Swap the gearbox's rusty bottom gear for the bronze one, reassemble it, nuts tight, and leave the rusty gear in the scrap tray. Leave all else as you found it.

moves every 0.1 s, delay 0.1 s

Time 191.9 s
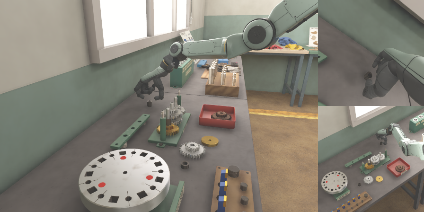C522 R484591500495600492404497527030t521523629i522590630m508552589r487548579e583514449

R500506499t500502500i500497500
R500512498t501504500i501495500
R500513499t501504500
R500511500t501504500i501495500
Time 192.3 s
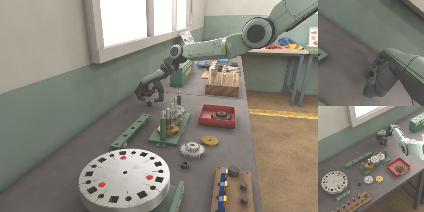C522 R484595500495600492404497527025t522525629i522586630m508552589r487548579e582514449

R500506501t500504500
R500502500
Rt500500499i500498499
R500500500500500499500t501504498i501494498m500500497r500501498
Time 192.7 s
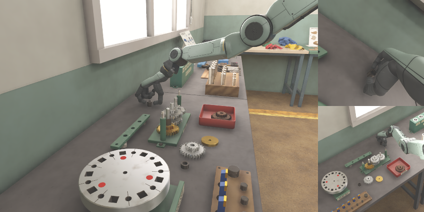C522 R484597500495600492404497527019t522529629i523583630m508552589r487548579e581512451

R500500500t500501500i500500501m500500501r500500501
Rt500502500i500498500m500501500r500500501
Rt499499501i499503501m500500502
hold
Rt500501501i500499501
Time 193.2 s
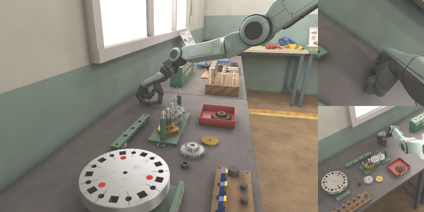C522 R484597500496600492404498527017t522531628i523581630m508553589r487548580e580511451

R500501500t500505500i500496500
Ri500495500
R500501501t500504500i501495500
Ri500495500
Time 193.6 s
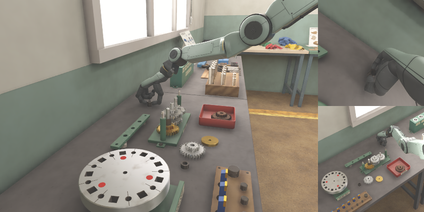C522 R484598500496600492404498527011t522535629i523577630m508552590r487548580e580511451

Ri500498500
Rt500499499i500499499m500500499
Rt501501498i501497498m500500497r500500497
Rt501503498i501495498m500499496r500500496
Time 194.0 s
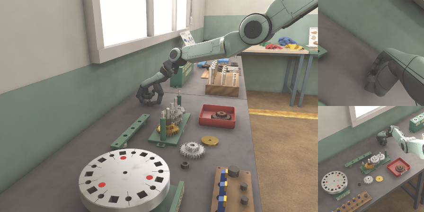C522 R484598500496600492404498527010t522535629i524575630m508552589r487548580e580511451

Rm500500496
Rt500505499i501495499m500500496r500500497
Ri501494498m500500496r500500497
Rt500506498m500500496r500500497
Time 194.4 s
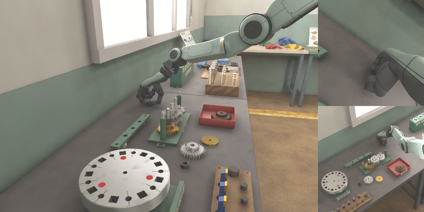C522 R484598500496600492404498527008t522536628i524574630m508552584r487548575e580511451

R500499500m500500496r500501497
R500495500500500501500m500500496r500501497
R501488499
R502479498m500501497r500501497
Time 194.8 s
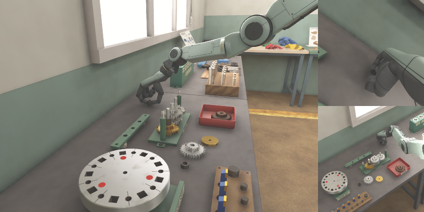C522 R484596500495600492404497527008t522536628i524574630m508552579r487549571e580512451

R503471496499499500500
R506469490499497500500
R510472485500497500500m500501499r500501498
R513476480500496499500
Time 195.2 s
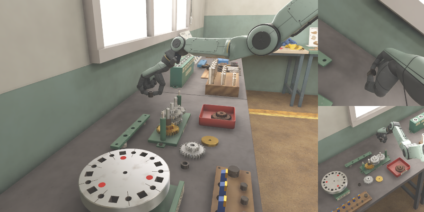C522 R486584497494600492403496524008t522536628i524574630m508553577r487550569e586519446

R517480474499495499500
R521483468499495500500
R524485462499495500500
R526484459499494499500
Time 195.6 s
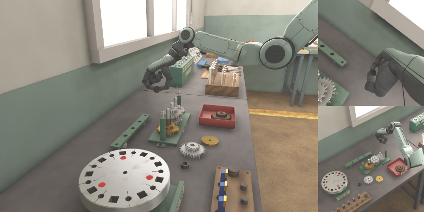C522 R494575485495600492402496518009t522536628i524574630m508554576r487551567e594528438

R527483458499493499500
R526484459499493499500
R526486460499494499500
R524490463499494499500
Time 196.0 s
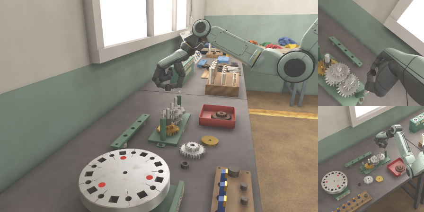C522 R506567467496600492400496509009t522536628i524574630m508554576r487551567e605537428

R516502475499495499500
R507513488499497499500
R502512496499498499500
R500505499
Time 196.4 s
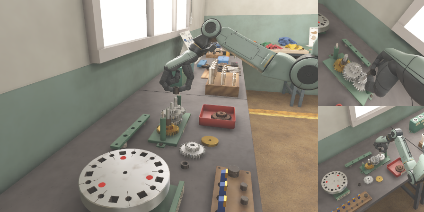C522 R512569458497600492400497504009t522536628i524574630m508554576r487551567e612541421

hold
hold
hold
hold
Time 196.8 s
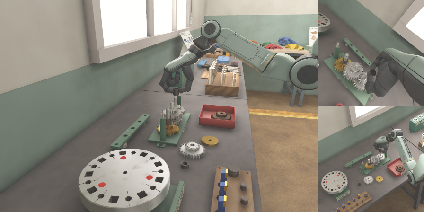C522 R512569458497600491400497503009t522536628i524574630m508554576r487551567e612541421

R499504500
R499507499
R500508499
R500509499
